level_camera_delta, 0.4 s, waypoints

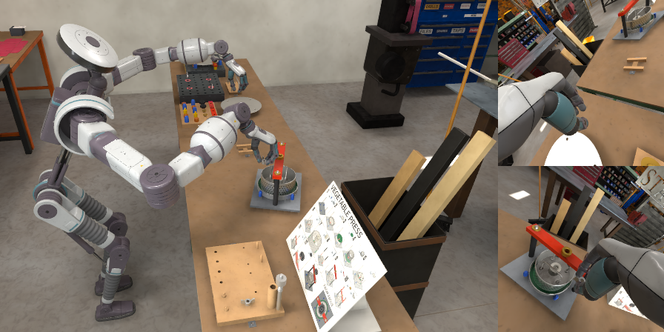R 85 907 1464, 0 100 1, 100 0 4, 10, tips 22 43 153, 30 74 154, 5 74 154. L -47 914 2261, 0 100 1, -89 0 45, 16, tips 21 -40 153, 30 -76 155, 6 -76 155. Base. Camera 1107, 1 54 84, 100 -3 0

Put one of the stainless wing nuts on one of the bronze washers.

R561469624499551500490t500506498i500497499m500496498 L500500500500500500500t500500500i500500500m500499499 B500500500
